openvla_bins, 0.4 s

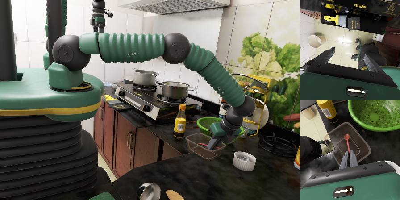R 264 201 879, -21 69 69, 96 0 29, 5. L -314 -342 1238, -9 96 26, 48 27 -84, 110. Base. Camera 450, 9 -96 -26

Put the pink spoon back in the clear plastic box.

128 132 129 128 128 128 49 128 128 128 128 128 128 255 128 128 128
